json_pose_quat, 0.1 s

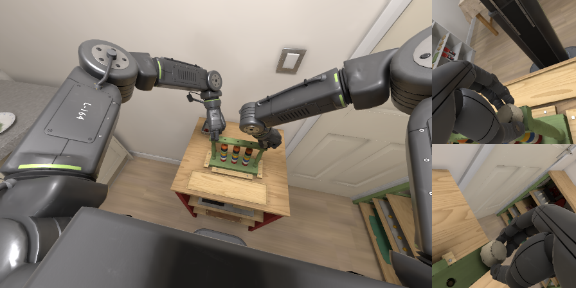R 485 -104 1008, 0 0 -100, 43 -90 0, 17, tips 10 27 103, 19 60 106, 5 53 104, -9 36 47, -18 35 43. L 489 105 1008, 1 0 -100, 90 43 0, 21, tips 16 -21 104, 19 -54 104, 5 -55 105, -9 -36 47, -18 -35 42. Base. Head 12 54. Camera 126 16 1468, 57 12 -81, 21 -98 0
{"right": {"position": [0.485, -0.104, 1.008], "rotation": [0.000, 0.976, 0.219, -0.001], "gripper": 0.017, "thumb": [0.010, 0.027, 0.103], "index": [0.019, 0.060, 0.106], "middle": [0.005, 0.053, 0.104], "ring": [-0.009, 0.036, 0.047], "little": [-0.018, 0.035, 0.043]}, "left": {"position": [0.489, 0.105, 1.008], "rotation": [0.004, 0.532, 0.847, 0.000], "gripper": 0.021, "thumb": [0.016, -0.021, 0.104], "index": [0.019, -0.054, 0.104], "middle": [0.005, -0.055, 0.105], "ring": [-0.009, -0.036, 0.047], "little": [-0.018, -0.035, 0.042]}, "base": [0.000, 0.000, 0.000], "head": [0.210, 0.944]}

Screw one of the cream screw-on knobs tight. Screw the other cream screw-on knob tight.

{"right": {"position": [0.487, -0.104, 1.008], "rotation": [0.000, 0.947, 0.323, -0.002], "gripper": 0.019, "thumb": [0.009, 0.025, 0.103], "index": [0.019, 0.061, 0.106], "middle": [0.005, 0.055, 0.105], "little": [-0.018, 0.034, 0.043]}, "left": {"position": [0.488, 0.104, 1.007], "rotation": [-0.001, 0.442, 0.897, 0.002], "gripper": 0.022, "thumb": [0.016, -0.020, 0.104], "index": [0.019, -0.055, 0.104], "middle": [0.005, -0.056, 0.105]}}
